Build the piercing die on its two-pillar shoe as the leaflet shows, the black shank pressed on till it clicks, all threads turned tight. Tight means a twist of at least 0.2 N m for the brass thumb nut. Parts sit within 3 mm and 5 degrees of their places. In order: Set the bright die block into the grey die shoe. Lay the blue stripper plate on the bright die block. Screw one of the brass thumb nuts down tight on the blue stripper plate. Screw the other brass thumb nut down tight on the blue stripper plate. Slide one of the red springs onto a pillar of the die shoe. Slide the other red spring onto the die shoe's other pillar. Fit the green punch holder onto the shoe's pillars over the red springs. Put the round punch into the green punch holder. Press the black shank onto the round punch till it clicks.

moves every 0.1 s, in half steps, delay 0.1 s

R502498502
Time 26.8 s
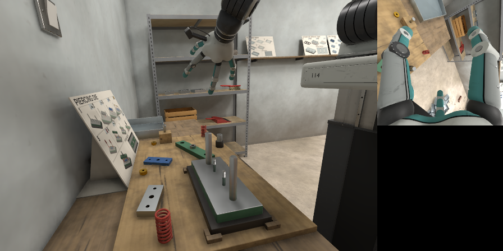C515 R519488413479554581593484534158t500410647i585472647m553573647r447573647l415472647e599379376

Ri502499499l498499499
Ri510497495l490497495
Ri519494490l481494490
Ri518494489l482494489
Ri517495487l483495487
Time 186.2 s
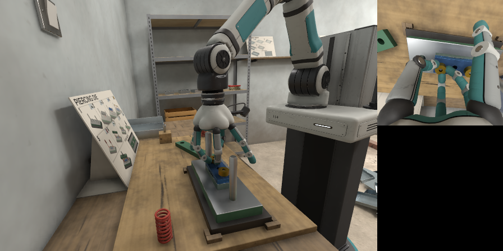C515 R515549359500600500440501420019t500484645i594470643m514512646r493517645l409471645e585427405

R502496502500522500500t501523484i497501501m477486484r507477486l501500500
R500496502498522500500
R500496500498524500500t501523484i497501502m476487484r506476486
R502496500500518500500t501523484
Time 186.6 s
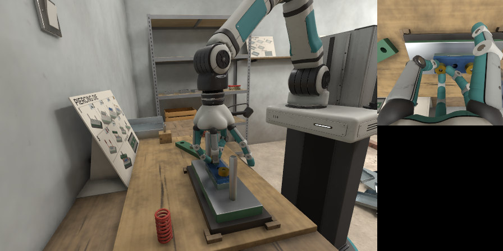C515 R515549359500600500429501430019t500484645i591471644m514512646r493517645l411471645e585427405

Rt501524483m475487483
Rt502524484i499500500r505475485
Rt502524484m475488484
R498496504t502521485m480487485r509478485
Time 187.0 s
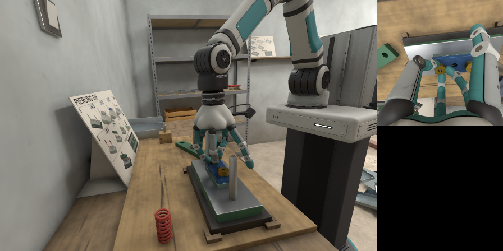C515 R516549359501600500424501435019t500484645i589471645m513512645r492517646l411471645e585427405

R496496508500498502500t501510494m493495495r505489494
R496496508500492500500t500499500m503501501r503500500
R496496506500488500500t500499500r502501500
R496498506500486500500t500499500m502501500r501500500
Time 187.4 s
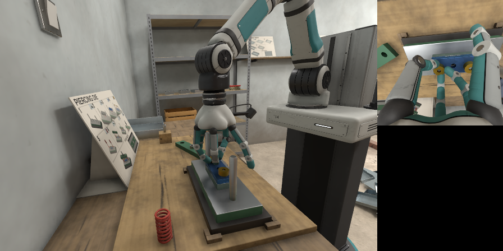C515 R516549359500600500426501433020t500483645i589471645m512511645r491518646l411471645e585427405

R498498504500486500500m500501499r500500499
R500498504500486500500t500499499m500502499r499501499
R502498502500490500500t500495500i505499498m502506500r496504500l496499498
Rt500492500i512496494m502509500r494504500l486496492
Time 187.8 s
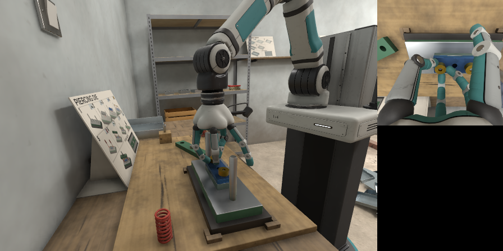C515 R515549359500600500433501426024t500481645i589471645m515513645r491518646l411471645e585427405

Rt500494501i513496492m501508501r494503501l484495491
Ri513496491m500504501l485495490
Rt500499501i510496492l489496492
R500482502496500504500i510496492r499500500l493498494
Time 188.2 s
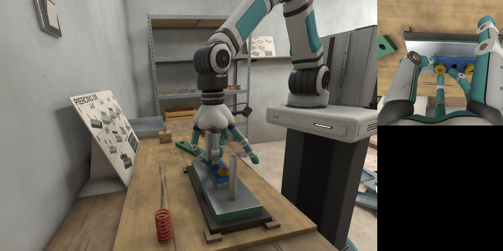C515 R515549359501600501434501425037t500473646i602467638m517522646r485522646l395466636e585427405

R500456502492500510500t500499500m500501500r498501500
R496430494483500525500t500498500l497499498
R492414484473500541500i501500499m501502500
R481412473464500553500
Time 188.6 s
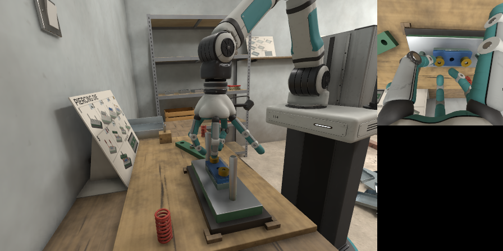C515 R515541358491599494435490425040t500472646i612463630m516522646r484523646l388464630e592423409

R473420461460500555500
R458434443463500547500i502499498
R446448426471500535500
R437474414481498519500
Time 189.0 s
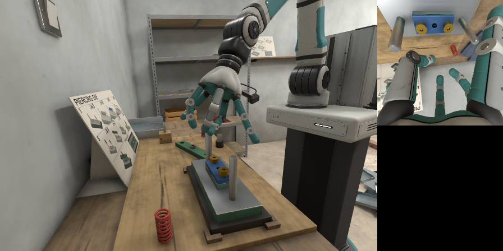C515 R507523348455584469447447434042t500471647i611464631m517524646r483523646l388464630e606417418

R433500408490498504500i501500499
R437524418506500488500
R448538434519500471500
R458544445525498463500
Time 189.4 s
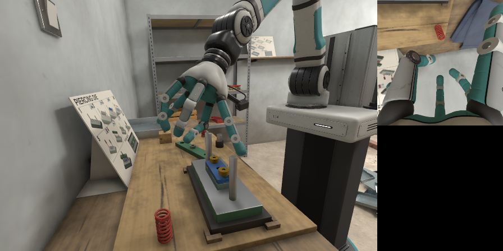C515 R494522329452580464449441437042t500471647i612464630m517524646r483523646l388464630e594423407

R469546459527498463500
R477548471529500465500i502499498
R481550477527500465500
R485556482525500467500
